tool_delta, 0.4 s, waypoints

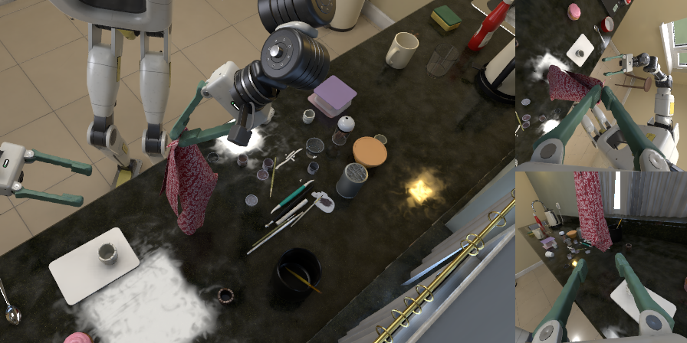R -275 852 451, 97 25 -5, -6 1 -100, 58. L -56 632 442, -65 76 -2, -73 -61 32, 1. Camera 1065, 10 85 51, 99 -12 0

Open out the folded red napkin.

R506493529509502498494 L499500501495486517499
